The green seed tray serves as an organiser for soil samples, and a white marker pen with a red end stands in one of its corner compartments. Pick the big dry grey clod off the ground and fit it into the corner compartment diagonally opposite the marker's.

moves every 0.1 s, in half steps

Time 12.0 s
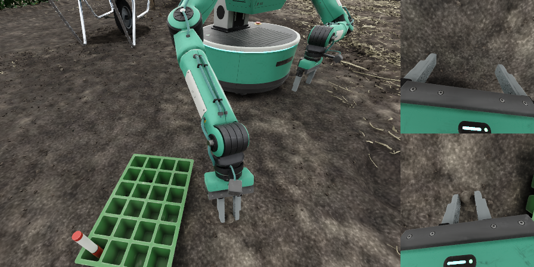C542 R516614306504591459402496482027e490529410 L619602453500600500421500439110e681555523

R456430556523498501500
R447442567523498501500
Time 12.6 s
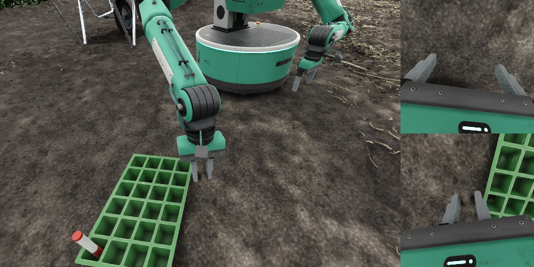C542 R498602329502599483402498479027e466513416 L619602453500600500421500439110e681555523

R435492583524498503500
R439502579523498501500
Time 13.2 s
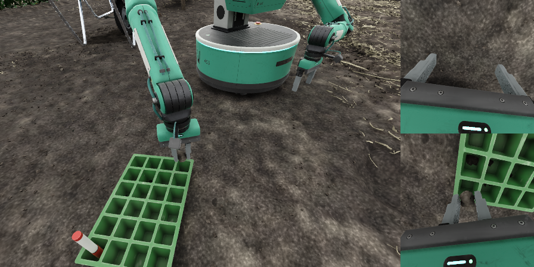C542 R484605347500600499403500477027e456504422 L619602453500600500421500439110e681555523

hold
hold
hold
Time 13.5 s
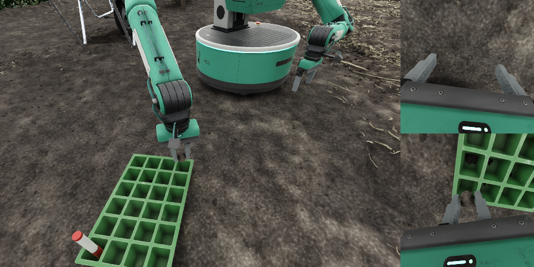C542 R484606347500600500403500477027e456504423 L619602453500600500420500439110e681555523

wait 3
R500498497
hold
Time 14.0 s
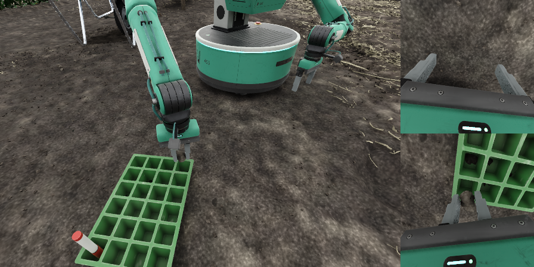C542 R484606347500600500403500477027e456504423 L619602453500600500420500439110e681555523

R500496500
hold
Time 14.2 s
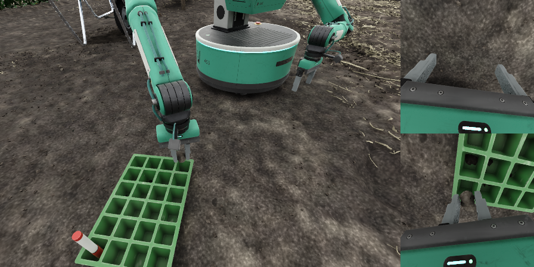C542 R484606347500600500403500477027e456504422 L619602453500600500421500439110e681555523

R501498501
R501512501501500499500
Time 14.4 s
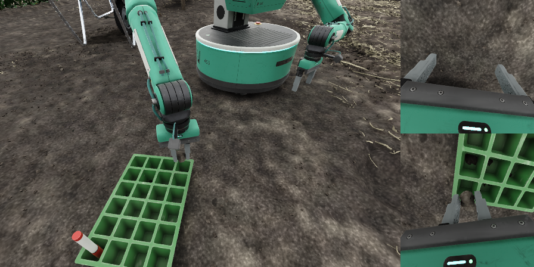C542 R484606347500600499403500477027e456504423 L619602453500600500421500439110e681555523

R503524503
R503530503
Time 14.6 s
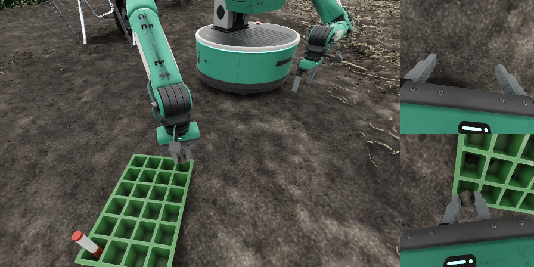C542 R484608347500600500403500477027e457506422 L619602453500600500421500439110e681555523

R500528503
R499524501
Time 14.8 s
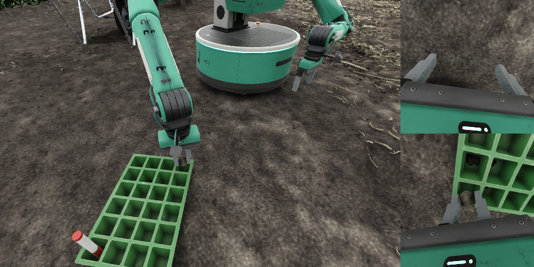C542 R484612347501600500403501477027e458508422 L619602453500600500421500439110e681555523

R501520501
R500514500
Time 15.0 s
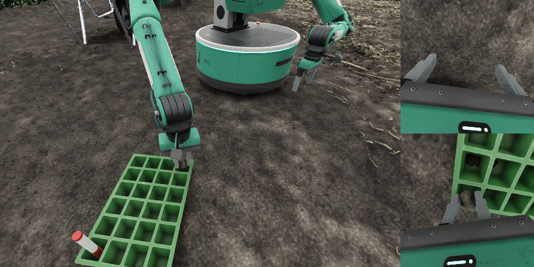C542 R484614347501600500403501477027e459510422 L619602453500600500421500439110e681555523

R500510500
R500504500
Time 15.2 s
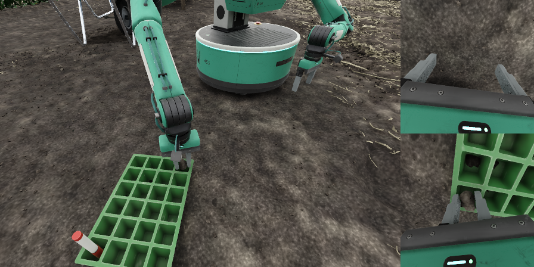C542 R484616347501600500403501477027e459511421 L619602453500600500421500439110e681555523

hold
hold
hold
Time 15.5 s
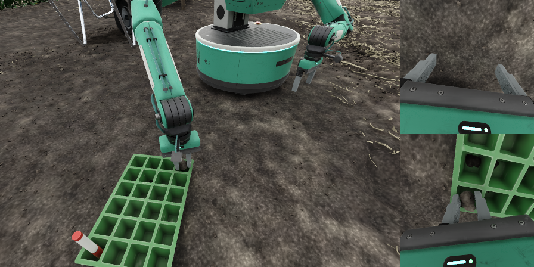C542 R484616347500600500403501477027e459511421 L619602453500600500421500439110e681555523

R500496500500500500509
hold
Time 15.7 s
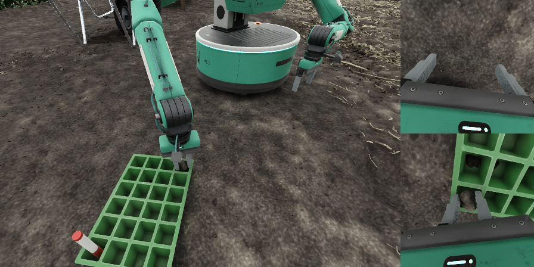C542 R484616347500600500403501477037e459511421 L619602453500600500421500439110e681555523

hold
hold
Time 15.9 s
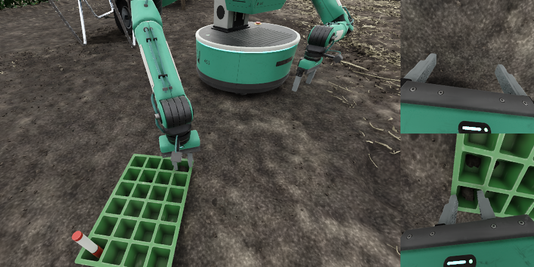C542 R484616347501600500403501477036e459511421 L619602453500600500421500439110e681555523

R501488501500500500503
R500468503
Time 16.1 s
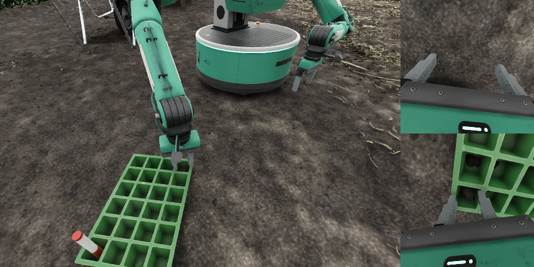C542 R484616347501600501403501477039e459511421 L619602453500600500421500439110e681555523

R501442504500500500515
R505422512
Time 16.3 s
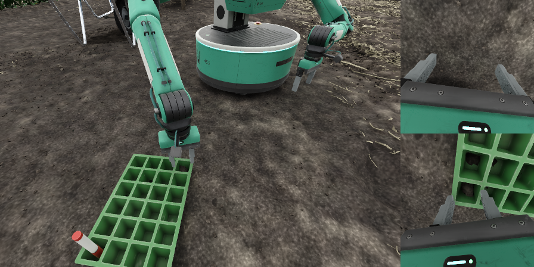C542 R484612348500600501403501477049e457507422 L619602453500600500421500439110e681555523

R507408523500500500516
R510406534
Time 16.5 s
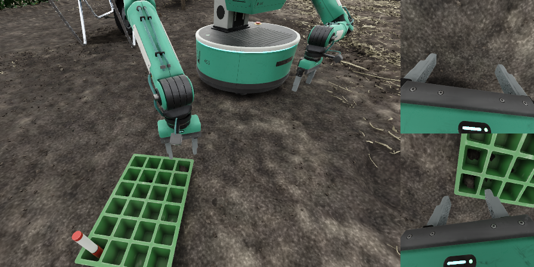C542 R485601350500600500403500477071e454500424 L619602453500600500421500439110e681555523

R512418540
R512438540
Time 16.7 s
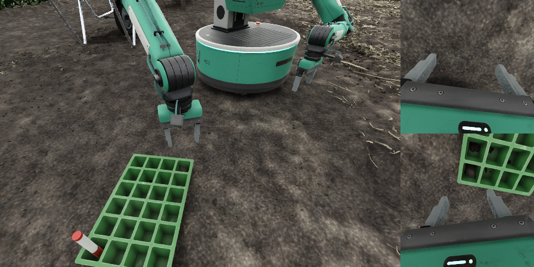C542 R486592354500600500403500477070e450492427 L619602453500600500421500439110e681555523

R508460530
hold
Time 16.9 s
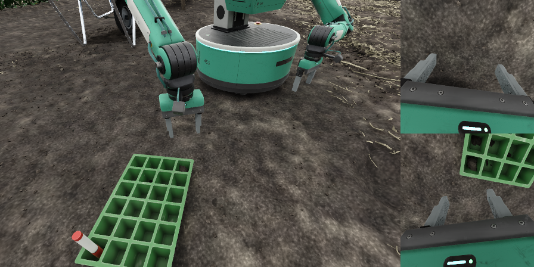C542 R487588358500600500403500477070e448487428 L619602453500600500421500439110e681555523

R501496504
R500498500500500500500
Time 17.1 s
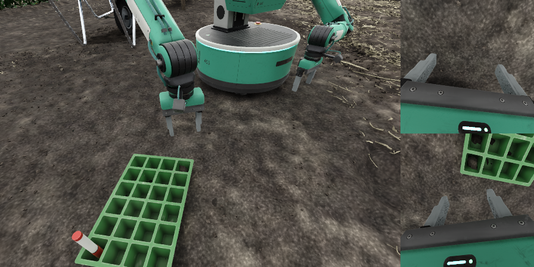C542 R488587358500600501403500477070e448487428 L619602453500600500421500439110e681555523

hold
hold
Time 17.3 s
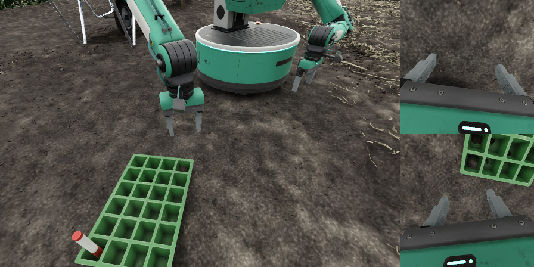C542 R487587358500600500403500477070e448487428 L619602453500600500421500439110e681555523

hold
hold
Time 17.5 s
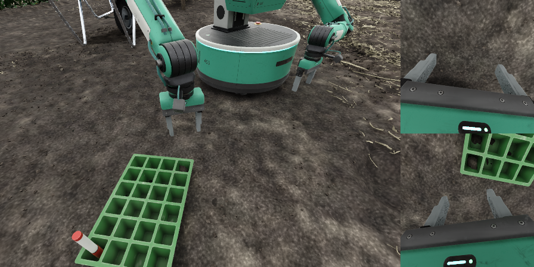C542 R487587358500600500403500477070e448487428 L619602453500600500420500439110e681555523

hold
hold
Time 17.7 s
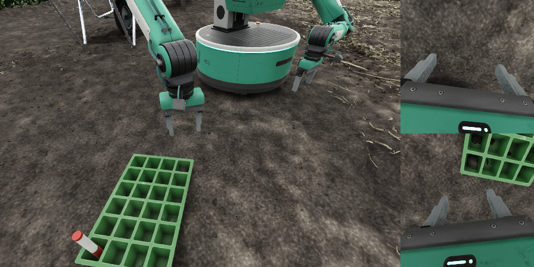C542 R487587358500600501403500477070e448487428 L619602453500600500420500439110e681555523

hold
hold
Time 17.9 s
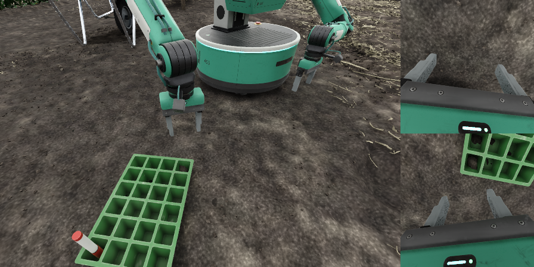C542 R487587358500600501403500477070e448487428 L619602453500600500420500439110e681555523

done
